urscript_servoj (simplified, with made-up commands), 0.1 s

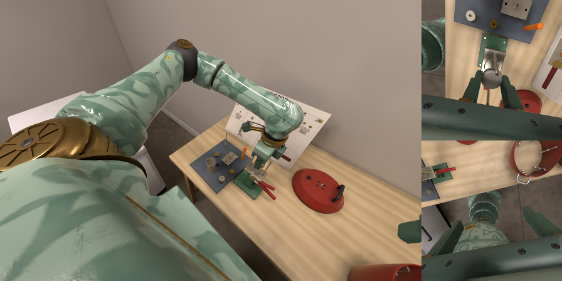R joints 145 42 -105 129 161 -101 111, 306 -149 430, -1 0 -100, 0 -100 0, 110. L joints 102 32 -110 107 115 -87 10, 441 127 191, 0 1 -100, 100 0 0, 34. Torso joints 348. Base. Camera 118 56 622, 47 47 -75, 71 -70 0
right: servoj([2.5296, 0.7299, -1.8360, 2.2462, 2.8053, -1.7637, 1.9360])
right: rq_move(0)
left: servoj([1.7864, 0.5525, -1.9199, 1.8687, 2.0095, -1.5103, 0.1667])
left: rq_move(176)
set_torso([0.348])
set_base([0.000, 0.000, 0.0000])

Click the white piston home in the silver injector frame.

right: servoj([2.5283, 0.7303, -1.8364, 2.2476, 2.8031, -1.7623, 1.9361])
left: servoj([1.7873, 0.5517, -1.9193, 1.8670, 2.0117, -1.5119, 0.1661])
left: rq_move(218)
set_base([0.000, 0.000, 0.0003])
